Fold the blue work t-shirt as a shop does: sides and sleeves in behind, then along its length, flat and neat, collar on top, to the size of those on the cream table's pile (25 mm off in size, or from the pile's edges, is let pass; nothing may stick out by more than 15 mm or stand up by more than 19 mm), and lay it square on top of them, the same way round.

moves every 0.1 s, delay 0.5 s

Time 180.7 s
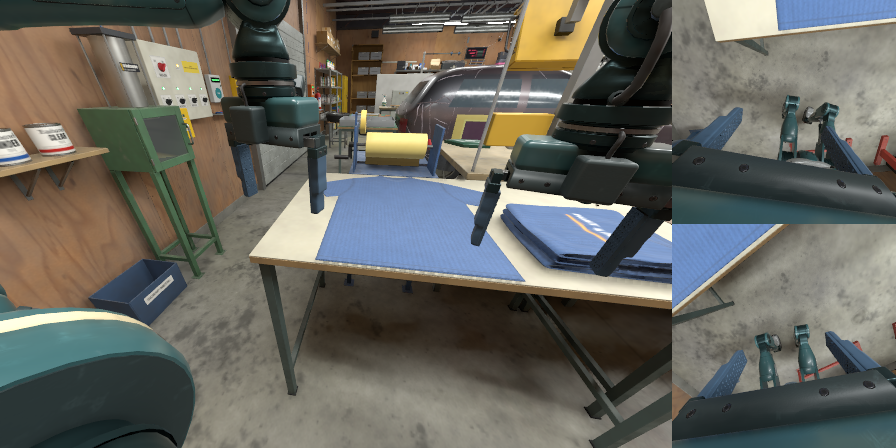C531 R558543304499600500589501454110e603501245 L480534324500600501589500453110e411486294 E527531

hold
B501499500
B502497501
B505494503
B507490505
B510487506
B512484507
B515481508
B517479509
B519476511
B521474512
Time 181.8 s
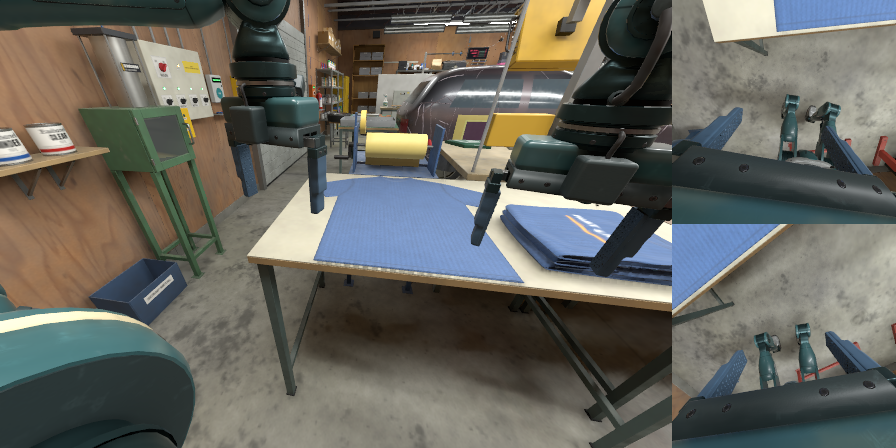C531 R558543304499600500589500454110e604501245 L480534324500600501589500453110e411486294 E527531

B523471513
B524469514
B526467515
B527466515
B529464516
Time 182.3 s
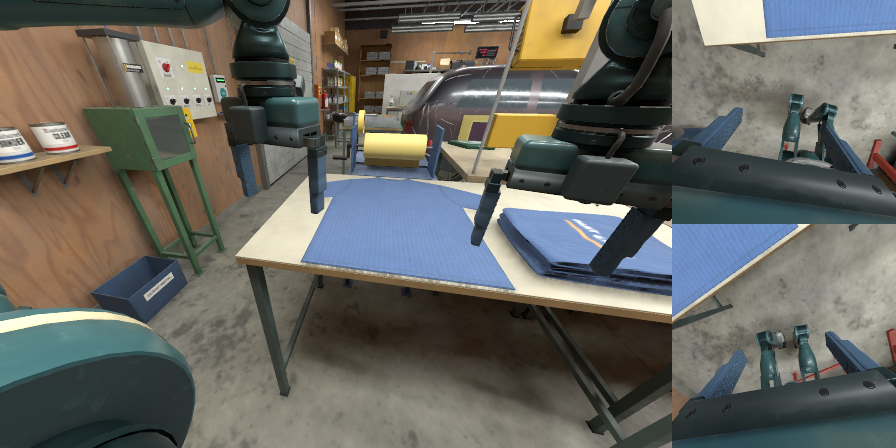C531 R558543304499600500589500454110e603501245 L480534324500600501589500454110e411486294 E527531

B529463517
B530461517
B531461517
B532461518
B532461518
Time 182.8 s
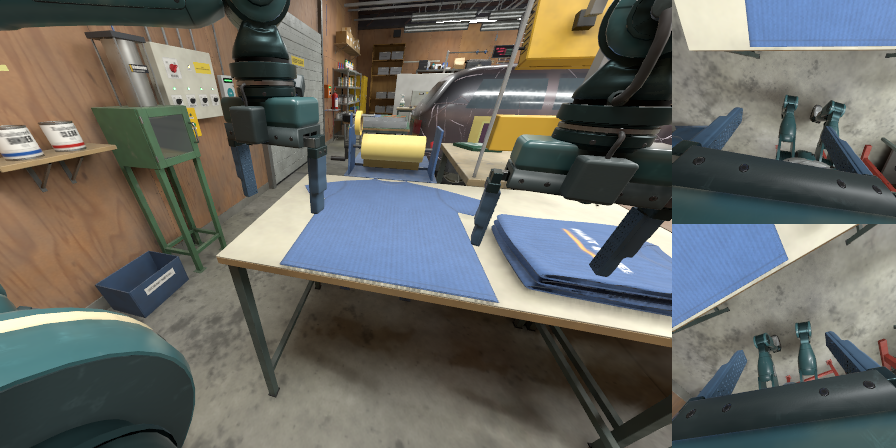C531 R558543304499600500589501454110e604501245 L480534324500600501589500454110e411486294 E527531

B531461518
B531460518
B531461517
B530462517
B530463517
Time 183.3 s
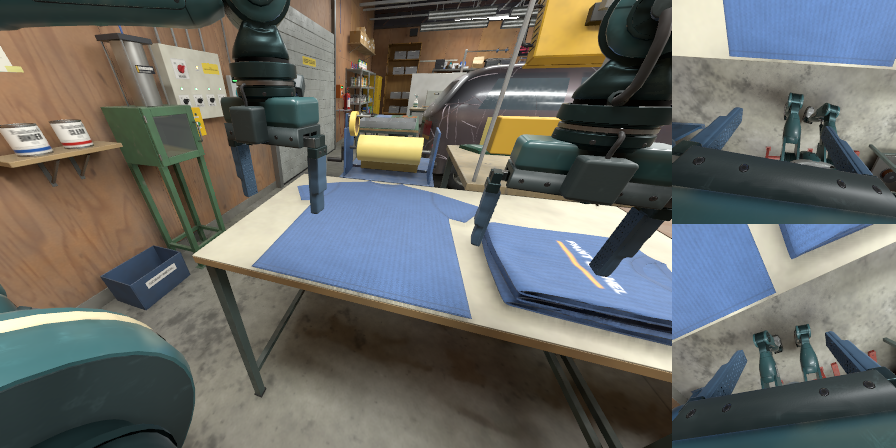C531 R558543304499600500589501454110e603501245 L480534324500600501589500454110e411486294 E527531

B529464516
B528465515
B525467515
B524469514
B522472513
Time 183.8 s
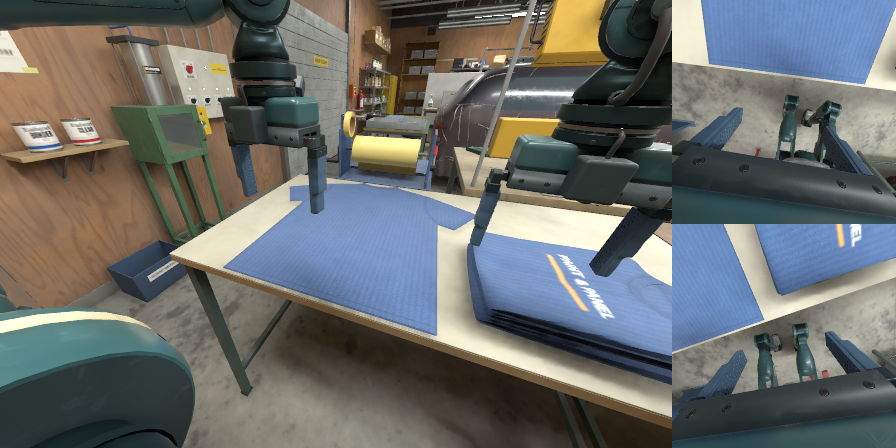C531 R558543304499600500589501454110e603501245 L480534324500600501589500454110e411486294 E527531

B521474512
B519476511
B517479509
B514482508
B512484507
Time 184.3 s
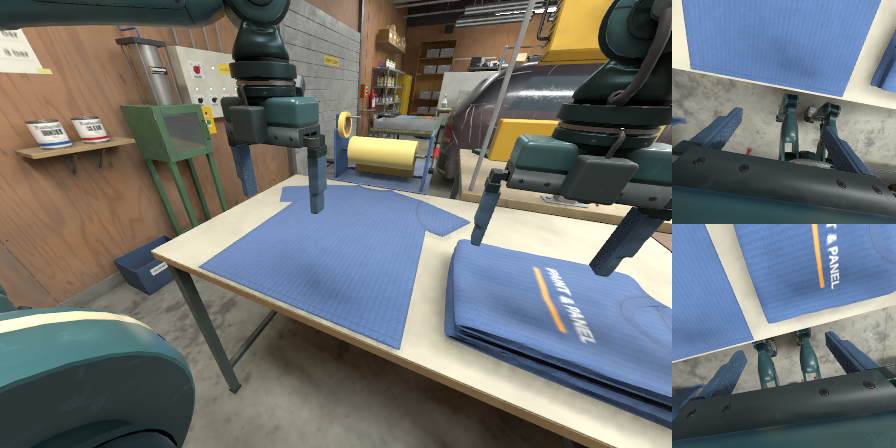C531 R558543304499600500589501454110e603501245 L480534324500600501589500454110e411486294 E527531

B510487506
B507491504
B505494503
hold
hold
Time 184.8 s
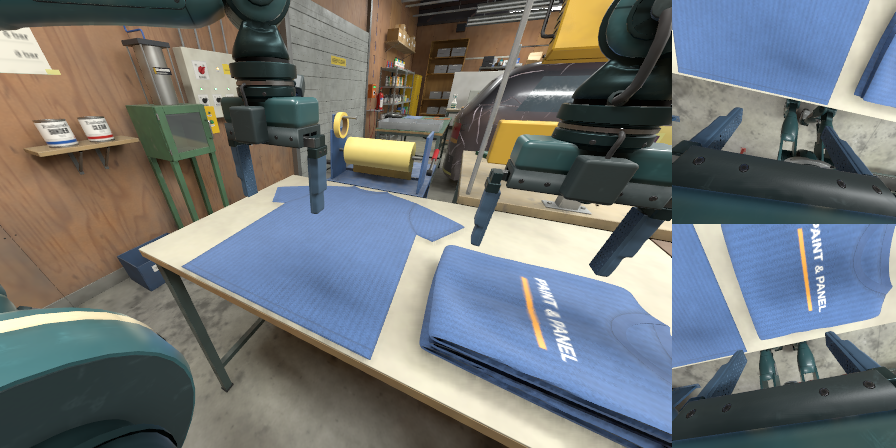C531 R558543304499600500589501454110e603501245 L480534324500600501589500454110e411486294 E527531

hold
hold
hold
hold
R500497500e500497500 L500497500e500497500
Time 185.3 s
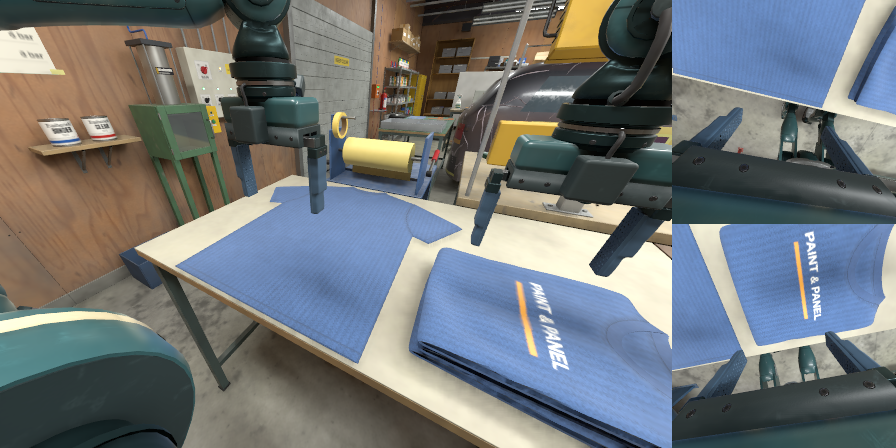C531 R558543304499600500589501454110e603501245 L480534324500600501589500454110e411486294 E527531

R500490500e500490500 L500490500e500490500
R500481500e500482500 L500481500e500482500
R500475500e499478500 L500475500e501478499
R500474500e499477500 L500474500e501478499
R500476500e499478500 L500476500e501478499
R500479500e500479500 L500480500e500479500
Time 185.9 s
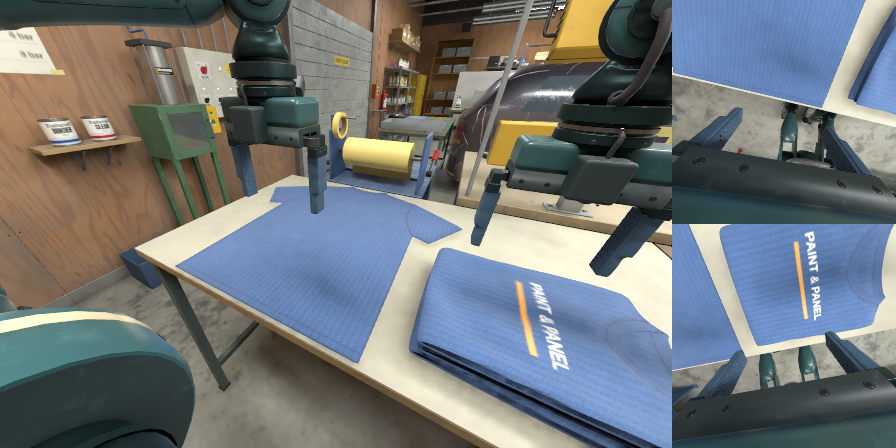C531 R558543304499600500589501454110e603501245 L480534324500600501589500454110e411486294 E527531

R500483500e501480500 L500483500e499480501
R500489500e502484500 L500489500e499484502
hold
hold
hold
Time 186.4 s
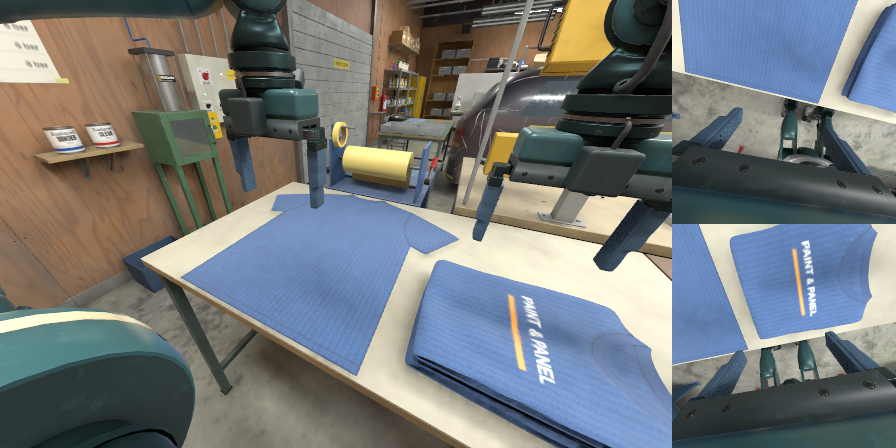C531 R558541304499600500589501454110e603500245 L480532324500600501589500454110e412486294 E527531

hold
hold
R500500500 B500500503
L500500500 B502499513
B505498527
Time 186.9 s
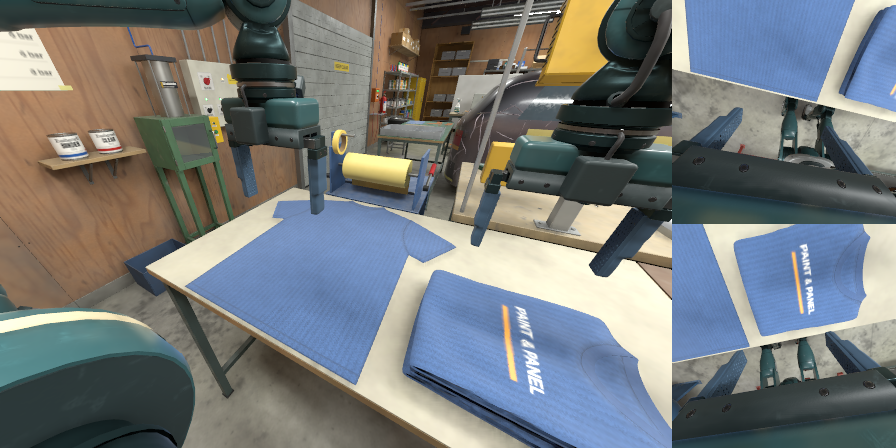C531 R558543304499600500589501454110e603501245 L480534324500600501589500453110e411486294 E527531

B509497542
B511497554
B512496563
B513496569
B514495574
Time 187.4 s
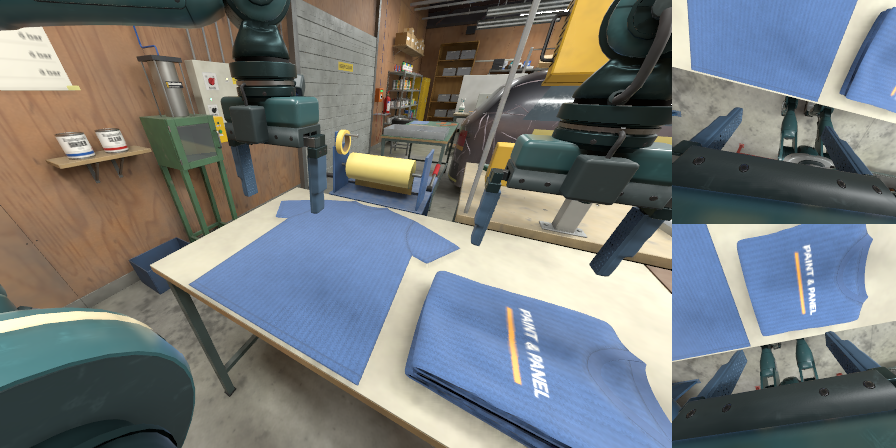C531 R558543304499600500589501454110e603501244 L480534324500600501589500454110e412486295 E527531

B515495575
B514496572
B513496567
B512496559
B510497549
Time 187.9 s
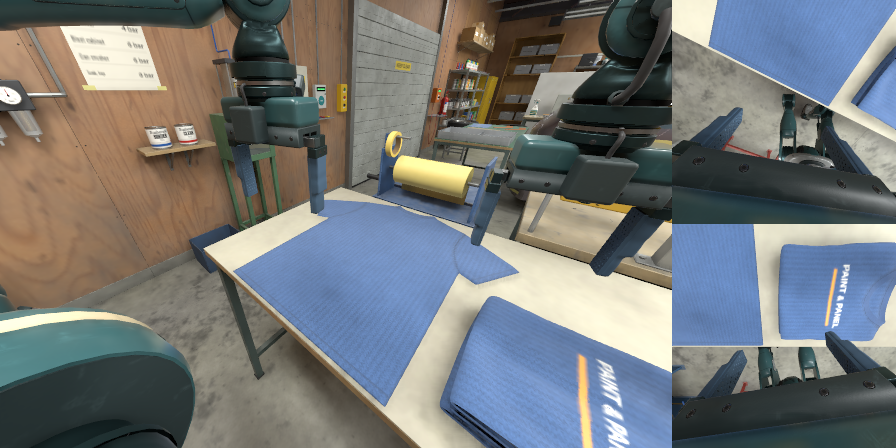C531 R558543304499600500589501454110e603501241 L480534324500600501589500454110e413486296 E527531

B507498537
B504499523
B502499510
hold
B500500501
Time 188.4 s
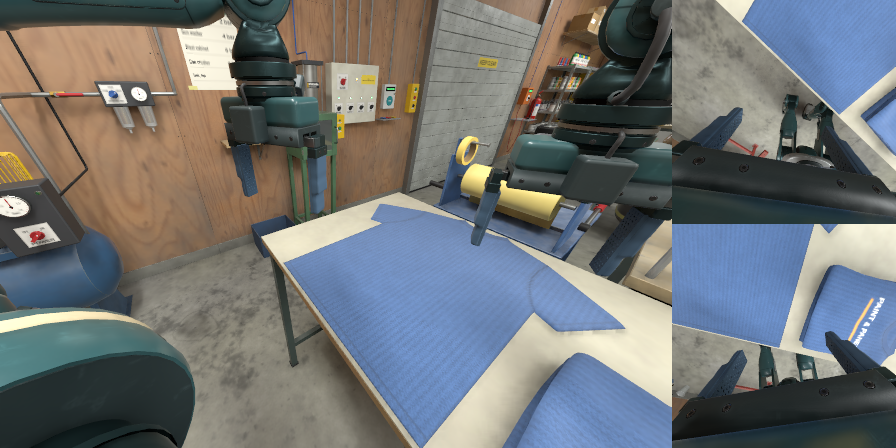C531 R558543304499600500589500454110e603501242 L480534324500600501589500454110e412486295 E527531

B500500503
B501500506
B502499508
B502499509
B502499510
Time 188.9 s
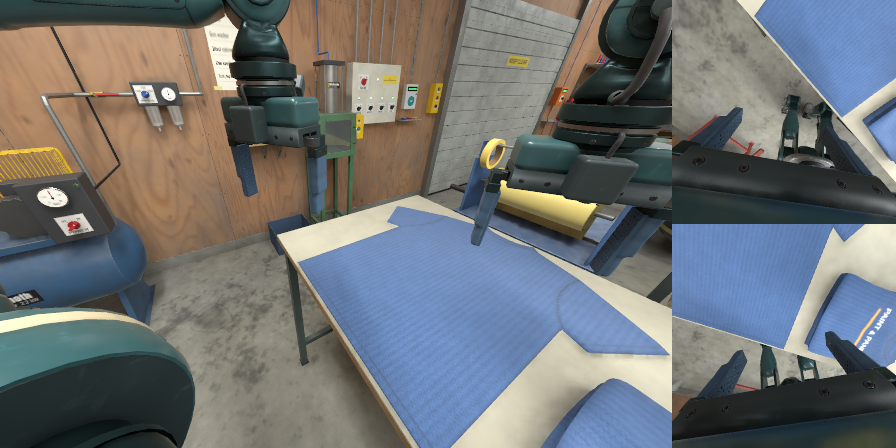C531 R558543304499600500589501454110e603501245 L480534324500600501589500454110e411486294 E527531

B502499511
B502499512
B502499513
B503499514
B503499515
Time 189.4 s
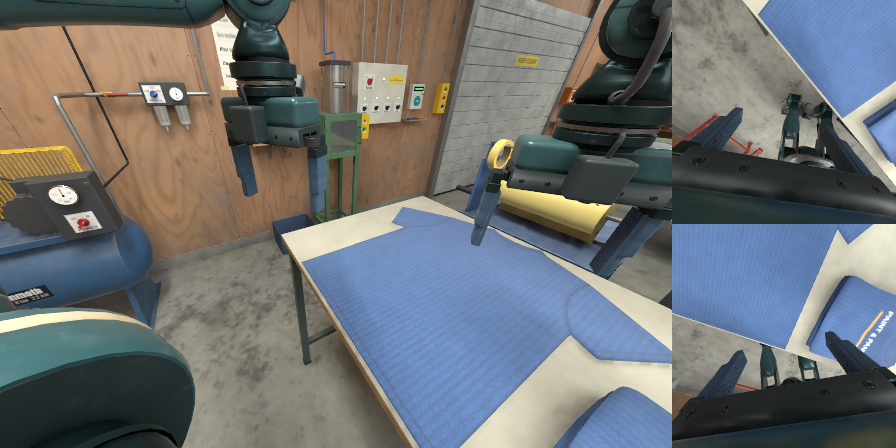C531 R558543304499600500589501454110e603501244 L480534324500600501589500454110e411486294 E527531

B503499516
B503499517
B503499517
B504499518
B504499518
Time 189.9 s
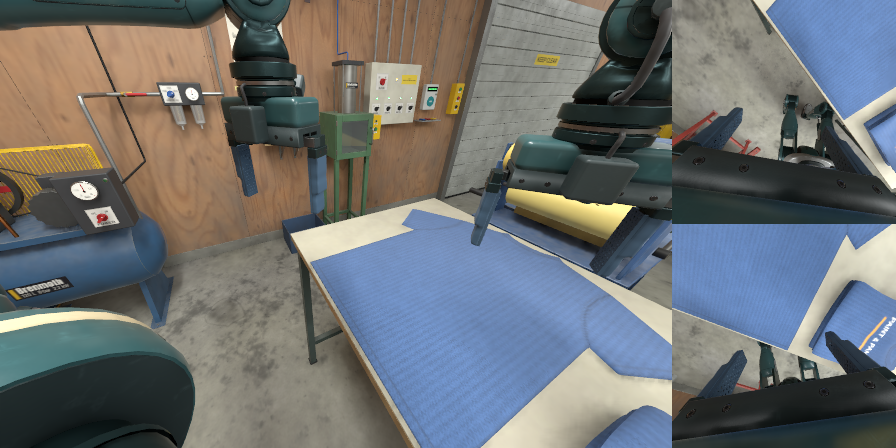C531 R558543304499600500589501454110e603501244 L480534324500600501589500454110e412486294 E527531

B504499518
B503499518
B503498518
B503498517
B503499517
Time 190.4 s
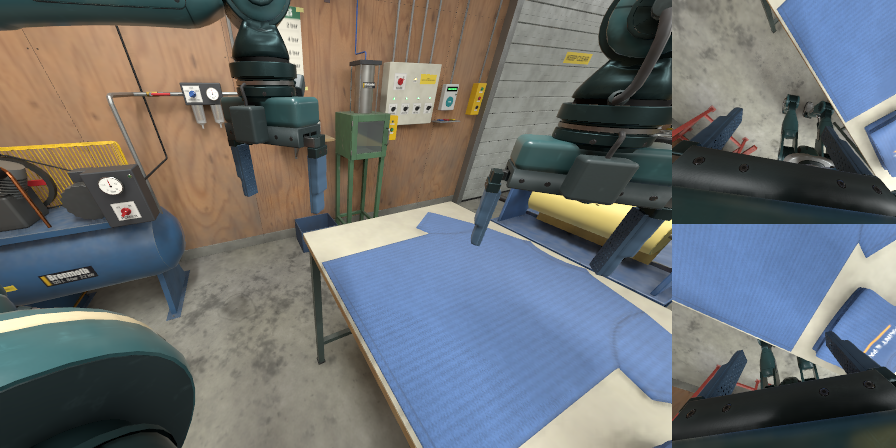C531 R558543304499600500589501454110e603501244 L480534324500600501589500454110e412486295 E527531

B503499517
B503499516
B503499515
B503499514
B503499513
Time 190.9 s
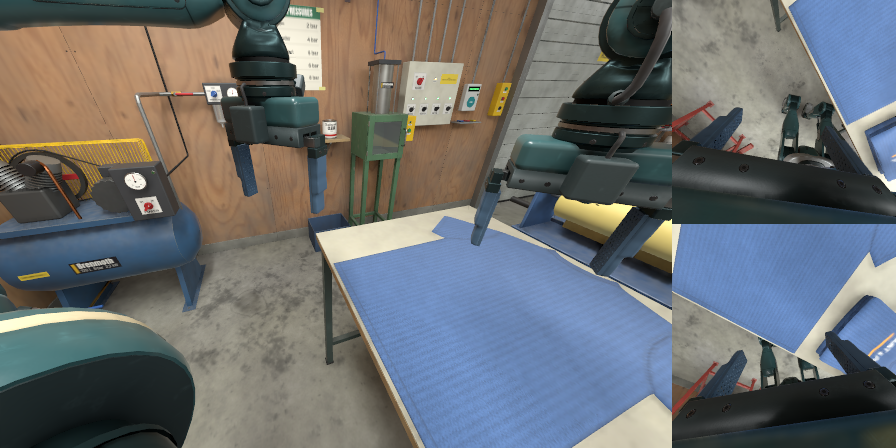C531 R558543304499600500589501454110e603501244 L480534324500600501589500454110e412486295 E527531

B502499512
B502499510
B502499509
B502500508
B501500507
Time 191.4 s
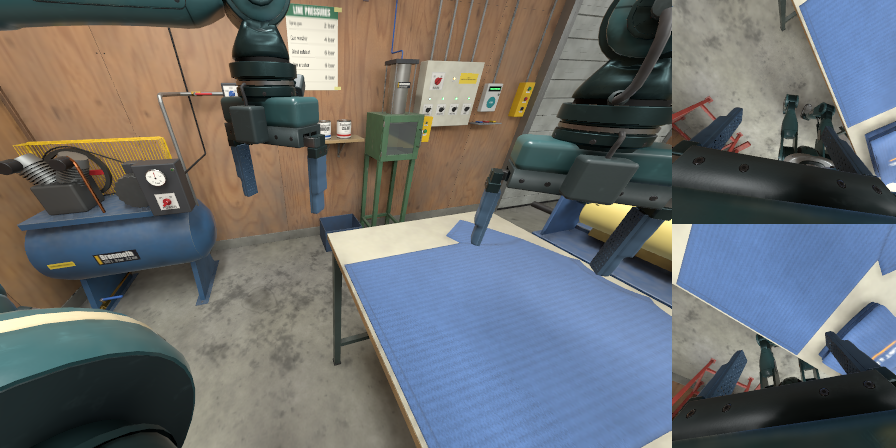C531 R558543304499600500589501454110e603501244 L480534324500600501589500454110e412486294 E527531

B501500505
B500500503
hold
hold
hold
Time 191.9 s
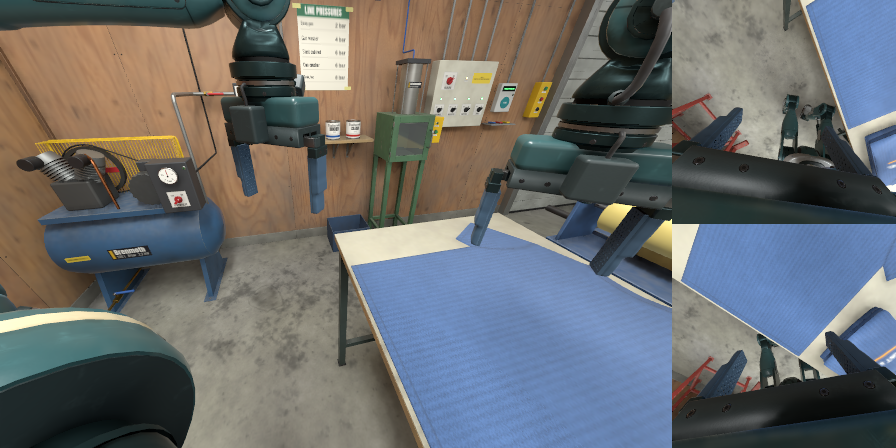C531 R558543304499600500589501454110e603501244 L480534324500600501589500454110e411486294 E527531

hold
hold
hold
hold
hold
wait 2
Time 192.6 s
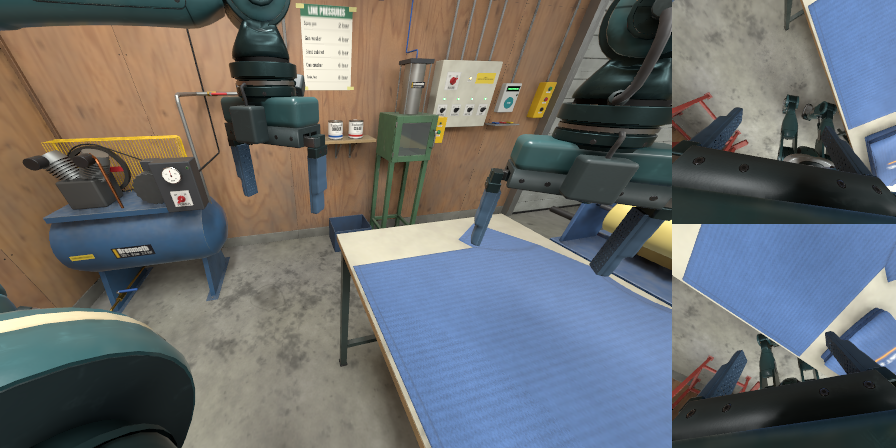C531 R558543304499600500589501454110e603501245 L480534324500600501589500454110e411486294 E527531

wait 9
E493502
E472506
E441513
E407520
E379526
E359530
E352532
E359531
E378527
E406520
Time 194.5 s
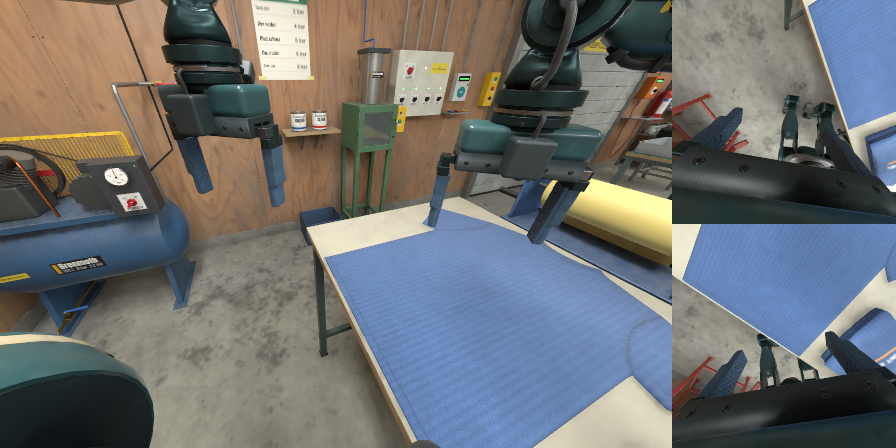C533 R542542315499600500596501472110e598500265 L462533319500600501596500472110e400485276 E516533

E442512
hold
hold
hold
hold
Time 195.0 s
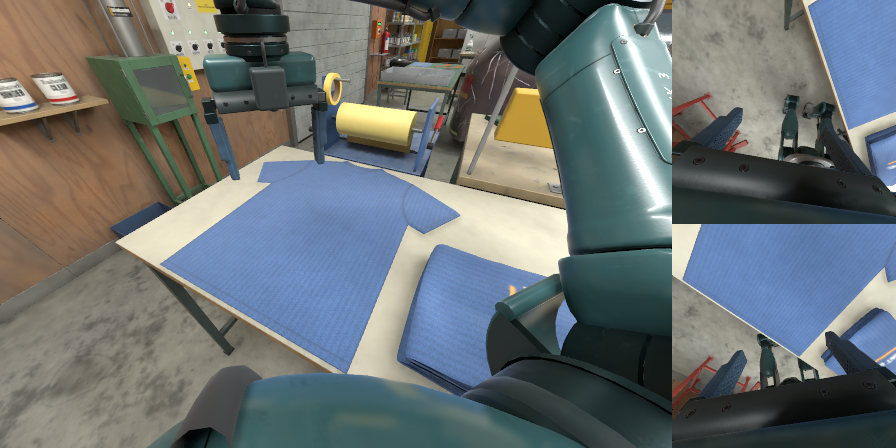C543 R472539323500600500590501544110e547497324 L410530272499600501590500544110e393482198 E474543

hold
hold
hold
B505505500
B512512500
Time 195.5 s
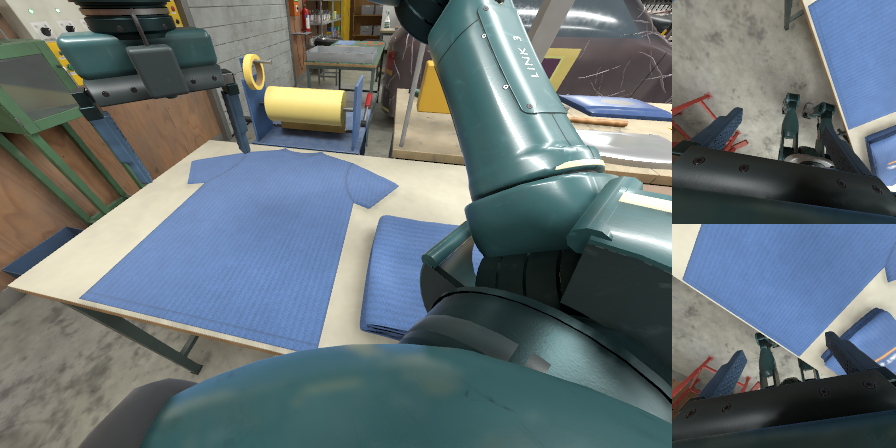C545 R454538316500600499579501561110e527496332 L403529254499600500579500561110e402481178 E462545

B519518500
B520519501
B513513501
hold
hold
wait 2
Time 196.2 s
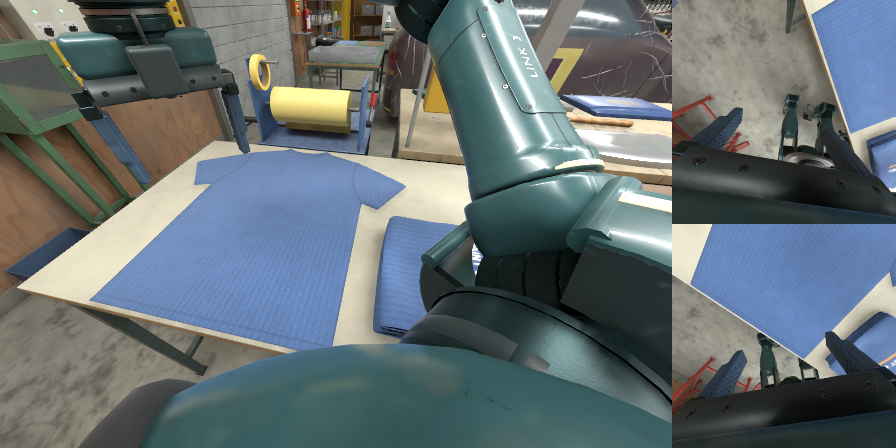C545 R454538316500600499579501561110e529496332 L403529254499600500579500561110e404481178 E462545

hold
hold
hold
R506503506501503500460
R513505511503506500460
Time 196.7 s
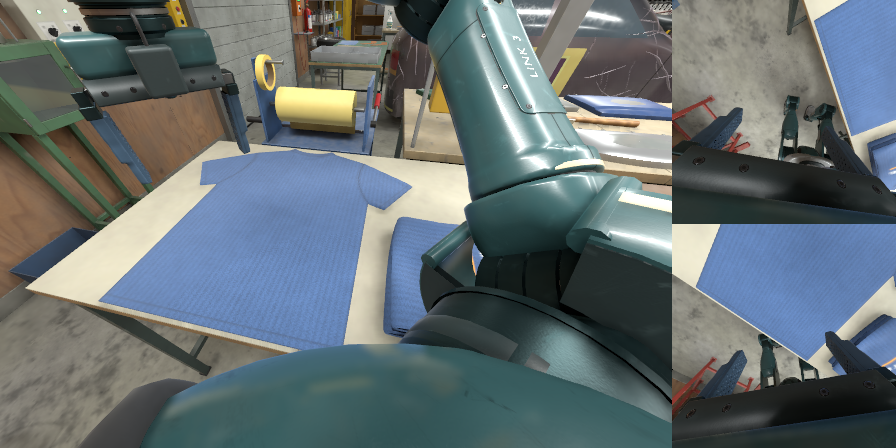C545 R454538316500600499579501561110e527496332 L403529254499600500579500561110e402481178 E462545

R518506515503508500460
R519507516503508500460
R520508519504509499460
R522509520505510499461
R524510521505511500500e525502502
R526511523505512500500
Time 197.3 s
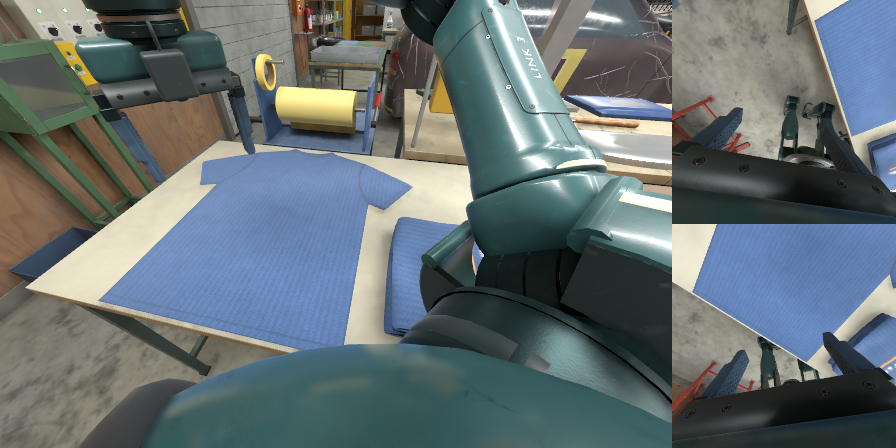C545 R457539319500600502582499558100e530496333 L403529254499600500579500561110e402481178 E462545

R527511524505513500500
R528512524506513499500
R529514525506513499500
R529515526506513499500
R530516527506514499500e526509499
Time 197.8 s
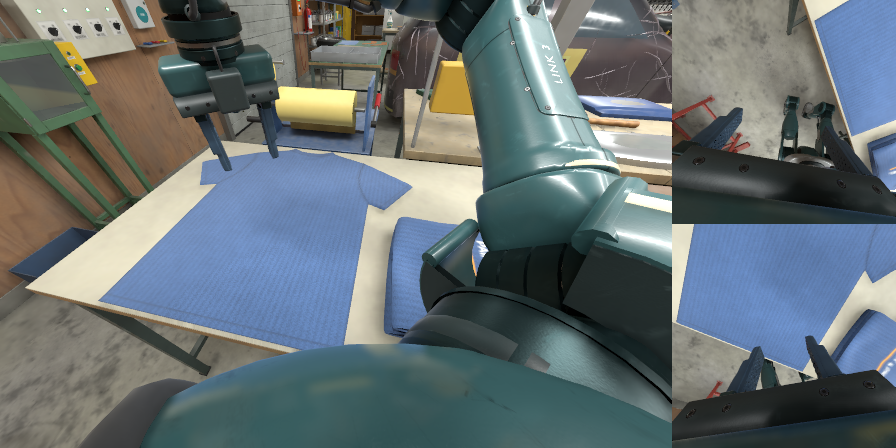C545 R468543328501600509590495542055e542498336 L403529254499600500579500561110e402481178 E462545

R531517528506514499500
R532518528507514500500
R532520528507515500500
R532521528506515499500
R531521528506514499500
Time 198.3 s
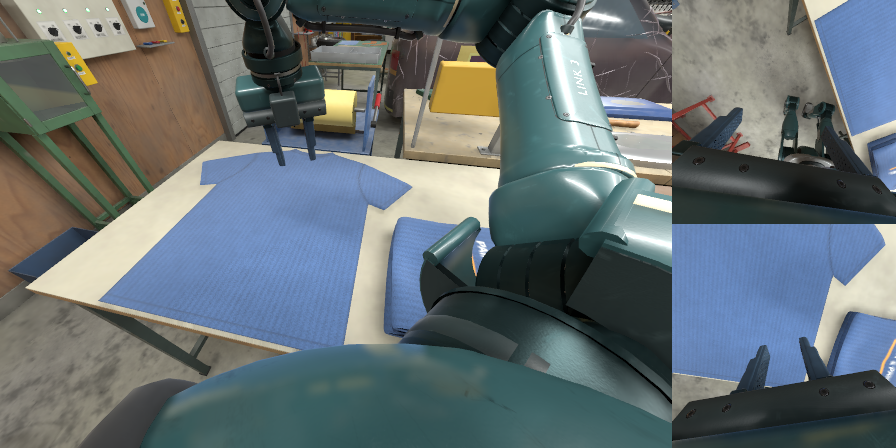C545 R483550342505598518598491519043e555504337 L403529254499600500579500561110e402481178 E462545

R531522528507514499500e520515497
R531523528507515500500e519514496
R530523528506514500500e517514496
R530524527506514499500
R529524525506513499500
